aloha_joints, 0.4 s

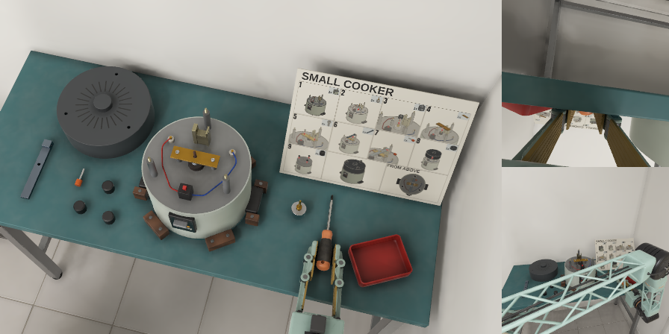R joints 71 81 83 104 82 15, 633 -754 763, 100 7 -7, -7 100 0, 42. Torso joints 146. Base. Camera 168 -679 2141, 43 10 -90, 24 -97 0
[1.240, 1.419, 1.448, 1.808, 1.434, 0.264, 0.24, 0.146, 0.000, 0.000, 0.000]

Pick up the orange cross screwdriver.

[1.239, 1.424, 1.449, 1.817, 1.429, 0.257, 0.24, 0.146, 0.000, 0.000, 0.000]
